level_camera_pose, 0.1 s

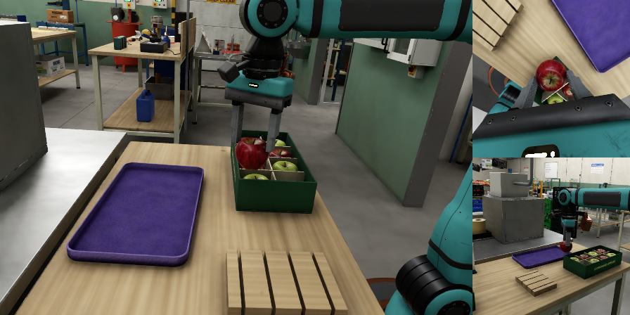R 49 221 616, 0 100 0, -88 0 47, 59. Camera 1238, 3 39 92, 100 -8 0
R512555404500600500412500547059

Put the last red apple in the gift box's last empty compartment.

R527555412500600500420500560058
